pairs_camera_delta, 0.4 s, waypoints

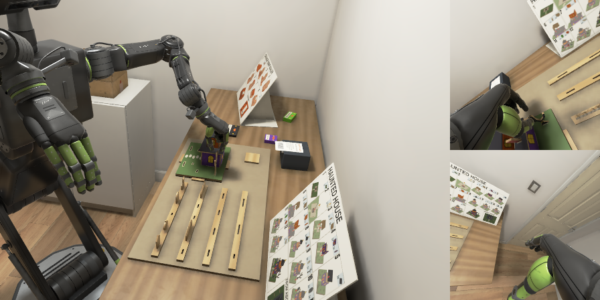R -277 34 639, -7 85 52, 83 34 -45, 96, tips 15 -12 123, 21 106 124, 4 106 125, -13 107 122, -28 104 102. L -30 -7 1299, -6 86 51, -100 -9 3, 7, tips 15 -31 125, 15 -63 126, 7 -44 74, -10 -40 66, -21 -39 60. Base. Camera 806, 7 -85 -52

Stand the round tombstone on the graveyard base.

R: position x=+0 y=+1 z=-1 rotation rx=+0.0 ry=+0.0 rz=-0.1 | L: position x=-88 y=+48 z=-113 rotation rx=+3.6 ry=+2.5 rz=+1.9 thumb thumb_x=+0 thumb_y=+0 thumb_z=+0 index index_x=+0 index_y=+0 index_z=+0 middle middle_x=+0 middle_y=+0 middle_z=+0 little little_x=+0 little_y=+0 little_z=+0 | base forward=+0 left=+0 turn_left=+0.0
